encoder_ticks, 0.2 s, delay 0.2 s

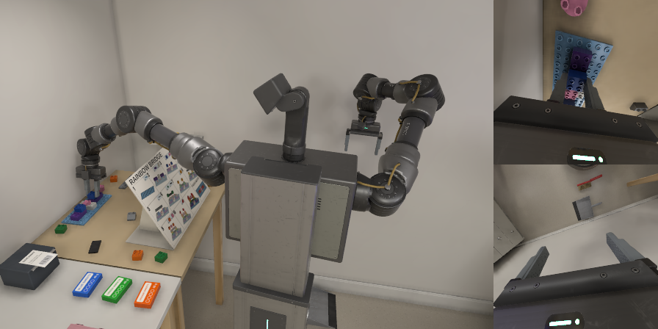R joints 130 18 -122 87 -74 38 153, 563 -205 248, 0 0 -100, 0 100 0, 110. L joints -47 116 -56 55 8 57 -61, 177 870 46, -20 -3 -98, 15 -99 0, 31. Torso joints 641. Base. Camera -839 -133 833, 85 26 -45, 30 -95 1
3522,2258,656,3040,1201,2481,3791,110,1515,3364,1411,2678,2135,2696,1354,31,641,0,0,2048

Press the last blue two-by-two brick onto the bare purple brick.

3522,2253,656,3037,1200,2483,3791,110,1490,3350,1436,2670,2135,2685,1355,0,641,0,0,2048
